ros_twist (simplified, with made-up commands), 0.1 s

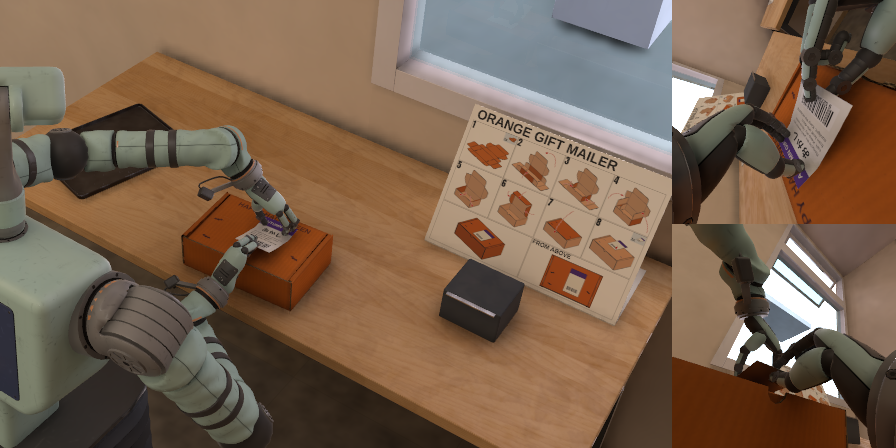R 511 -91 102, 98 7 -21, 22 -35 91, 0, tips 13 31 104, 17 46 105, 5 38 53. L 589 -87 90, 27 1 -96, -7 100 -1, 36, tips 12 -14 104, 17 -62 105, 4 -64 105. Base. Camera -589 -887 1323, 66 37 -65, 54 -84 6

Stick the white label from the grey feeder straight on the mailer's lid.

right_twist: {linear: {x: 0.000, y: 0.000, z: 0.000}, angular: {x: 0.00, y: 0.00, z: 0.00}}
right_gripper: {position: 0.012}
right_thumb: {thumb_x: 0.008, thumb_y: -0.022, thumb_z: -0.001}
right_index: {index_x: 0.000, index_y: 0.000, index_z: 0.000}
right_middle: {middle_x: 0.000, middle_y: -0.010, middle_z: 0.012}
left_twist: {linear: {x: 0.000, y: 0.000, z: 0.000}, angular: {x: 0.00, y: 0.00, z: 0.00}}
left_gripper: {position: 0.038}
left_thumb: {thumb_x: 0.000, thumb_y: 0.000, thumb_z: 0.000}
left_index: {index_x: 0.003, index_y: -0.009, index_z: 0.001}
left_middle: {middle_x: 0.000, middle_y: 0.000, middle_z: 0.000}
cmd_vel: {linear: {x: 0.000, y: 0.000}, angular: {z: 0.00}}
